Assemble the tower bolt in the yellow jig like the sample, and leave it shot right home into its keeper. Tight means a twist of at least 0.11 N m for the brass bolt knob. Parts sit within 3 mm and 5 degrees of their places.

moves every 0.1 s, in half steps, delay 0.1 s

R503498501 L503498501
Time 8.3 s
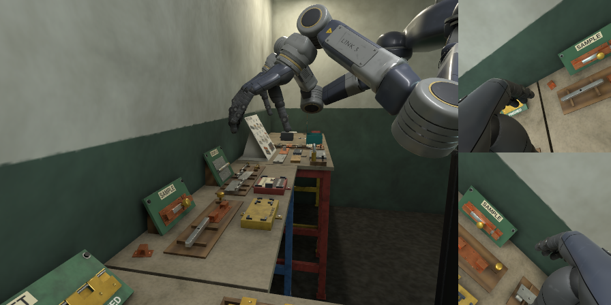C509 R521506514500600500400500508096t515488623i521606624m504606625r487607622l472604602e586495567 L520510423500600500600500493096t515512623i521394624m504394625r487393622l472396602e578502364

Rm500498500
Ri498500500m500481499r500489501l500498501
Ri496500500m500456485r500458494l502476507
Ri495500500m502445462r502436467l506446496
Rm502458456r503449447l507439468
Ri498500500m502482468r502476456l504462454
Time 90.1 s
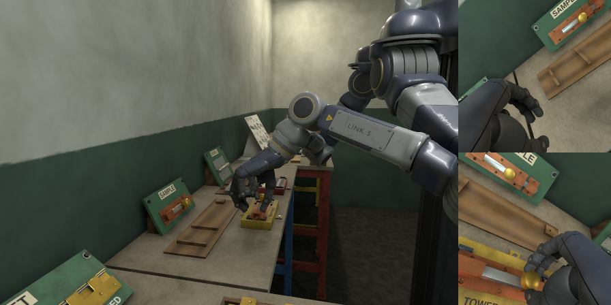C509 R527571489500600501412500548016t509529623i525559625m506561625r490542556l478541551e586545541 L515553413500600501597500474025t515474625i524433625m507434625r490459566l479461560e590527351

hold
R502502503499500498500t512519495i497491497m499489496r500501500
R502502503499490498500t504507499i499497499m500496499r500499500
R502502503500480500500t500499500i500501500m500501500
R504500502500474500500t500498500i500502500m501503500
R504500502500474500500t499498500i500503500m500504500
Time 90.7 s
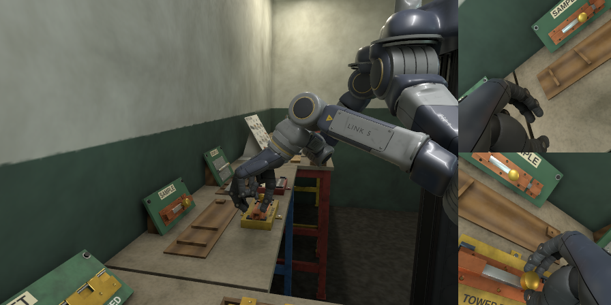C509 R527571489500600500408500539019t510527624i525561625m506561626r490542556l478541551e589544545 L515553413500600501597500474025t515474625i524433625m507434625r490459566l479461560e590527351

R503500501500482500500t499497500i500503500m500504500
R503498501t501497500i500505500m500505500r500499502l500499501
R503490501t503491500i499512500m500511500r500499503l500498505
R503482501t505494500r500499507l500499504
R503470505i499507500r500499506
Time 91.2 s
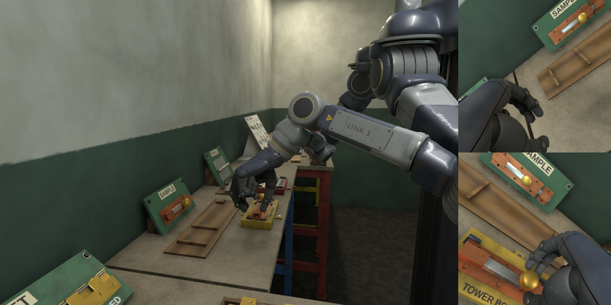C509 R527570489500600501404500529035t511521624i525571625m506571626r490541558l478540554e589544547 L515553414500600501597500474025t515474625i524433625m507434625r490459566l479461560e590527351

R506458510l501500502
R516446523t501500500r500500502e490486515
R523438535r500500502l500500502e495484524
R525436543r500500502l500500502e500486523
R525440543r500500502e502486522
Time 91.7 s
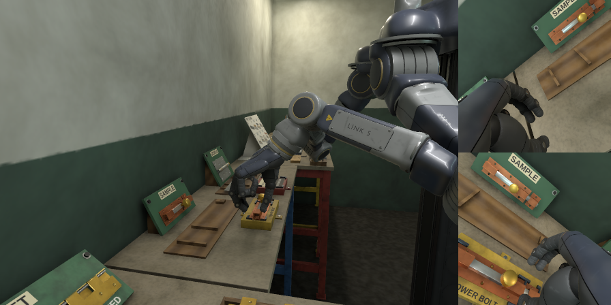C509 R531557495500600500404500529042t514519624i524575625m506575626r490540565l478540557e587540551 L515553414500600501597500474025t515474625i524433625m507434625r490459566l479461560e590527351

R520454534l500500502
R513468522
R508484509
R504494502l501499501
hold
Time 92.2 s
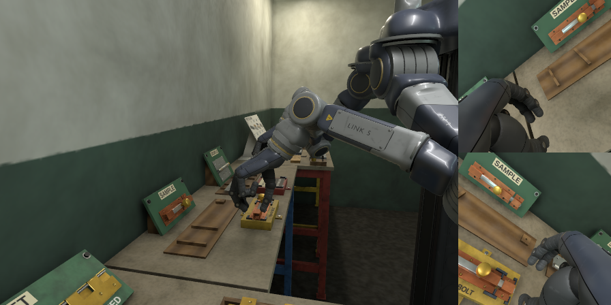C509 R534548501500600500404500529042t514519624i524575625m506575626r490540566l478540559e587539553 L515553414500600501597500474025t515474625i524433625m507434625r490459566l479461560e590527351

R503500501
hold
hold
hold
hold
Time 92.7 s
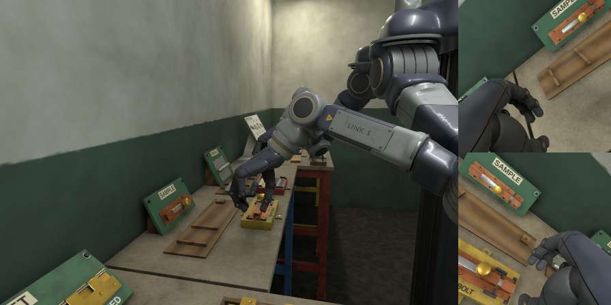C509 R534548501501600501404500529042t514519624i524575625m506575626r490540566l479539560e587539553 L515553414500600501597500474025t515474625i524433625m507434625r490459566l479461560e590527351

hold
hold
hold
hold
hold
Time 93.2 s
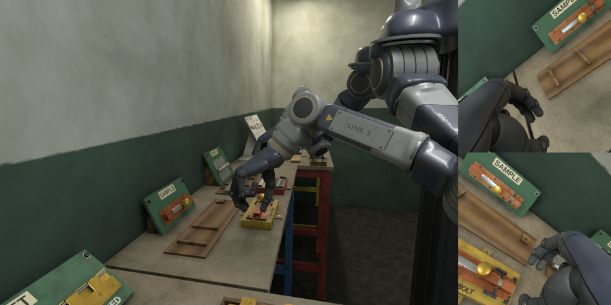C509 R534548501501600501404500529042t514519624i524575625m506575626r490540566l479539560e587539553 L515553414500600501597500474025t515474625i524433625m507434625r490459566l479461560e590527351

done
